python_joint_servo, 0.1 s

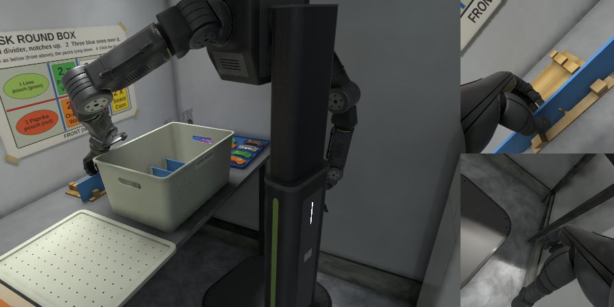R joints -42 6 5 50 -23 18 26, -40 -269 572, -21 0 -98, 98 0 -21, 81, tips 13 -10 103, 18 89 104, 3 90 105, -11 90 102, -24 88 86. L joints 47 54 -89 80 29 -36 74, 509 344 795, -8 -2 -100, -97 -21 9, 16, tips 13 -25 105, 18 -54 106, 3 -53 105, -11 -54 103, -23 -55 92. Torso joints 841. Base. Camera -558 743 1317, 64 -65 -41, -72 -69 -3
right.servo_j([-0.733, 0.101, 0.087, 0.878, -0.402, 0.313, 0.447])
right.gripper.move(0.081)
right.move_thumb(0.013, -0.010, 0.103)
right.move_index(0.018, 0.089, 0.104)
right.move_middle(0.003, 0.090, 0.105)
right.move_ring(-0.011, 0.090, 0.102)
right.move_little(-0.024, 0.088, 0.086)
left.servo_j([0.823, 0.937, -1.549, 1.389, 0.499, -0.632, 1.290])
left.gripper.move(0.016)
left.move_thumb(0.013, -0.025, 0.105)
left.move_index(0.018, -0.054, 0.106)
left.move_middle(0.003, -0.053, 0.105)
left.move_ring(-0.011, -0.054, 0.103)
left.move_little(-0.023, -0.055, 0.092)
torso.move(0.841)
base.move(0.000, 0.000, 0.000)

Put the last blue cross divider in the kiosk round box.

left.servo_j([0.822, 0.937, -1.548, 1.390, 0.497, -0.632, 1.291])
left.gripper.move(0.005)
left.move_thumb(0.013, -0.031, 0.105)
left.move_index(0.018, -0.046, 0.105)
left.move_middle(0.003, -0.048, 0.105)
left.move_ring(-0.011, -0.048, 0.103)
left.move_little(-0.023, -0.049, 0.092)
